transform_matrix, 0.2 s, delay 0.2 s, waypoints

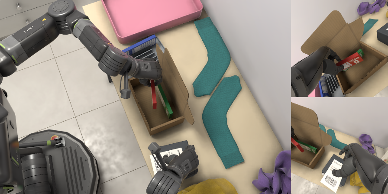R 603 -151 158, -9 40 -91, 99 17 -2, 40, tips 15 9 125, 15 85 125, 6 43 75, -10 40 66, -21 39 60. L 587 110 141, 8 0 -100, -99 7 -8, 0, tips 15 -37 124, 17 -59 126, 7 -45 63, -10 -43 56, -22 -42 51. Base. Camera 456 -319 1206, 8 34 -94, 97 -24 0
right matrix: -0.141 0.986 -0.089 0.603 0.903 0.165 0.396 -0.151 0.405 -0.025 -0.914 0.158; gripper: 0.040; thumb: 0.015 0.009 0.125; index: 0.015 0.085 0.125; middle: 0.006 0.043 0.075; ring: -0.010 0.040 0.066; little: -0.021 0.039 0.060
left matrix: -0.067 -0.995 0.079 0.587 -0.998 0.067 -0.003 0.110 -0.002 -0.080 -0.997 0.141; gripper: 0.000; thumb: 0.015 -0.037 0.124; index: 0.017 -0.059 0.126; middle: 0.007 -0.045 0.063; ring: -0.010 -0.043 0.056; little: -0.022 -0.042 0.051
base: 0.000 0.000 0.000

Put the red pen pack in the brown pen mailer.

right matrix: -0.141 0.986 -0.089 0.603 0.903 0.165 0.396 -0.151 0.405 -0.024 -0.914 0.158; index: 0.016 0.085 0.125; middle: 0.006 0.043 0.074
left matrix: 0.145 -0.985 0.092 0.588 -0.989 -0.145 0.013 0.077 0.000 -0.093 -0.996 0.140; thumb: 0.017 -0.051 0.119; index: 0.018 -0.045 0.120; ring: -0.011 -0.044 0.055; little: -0.021 -0.042 0.051
base: 0.000 0.001 0.000
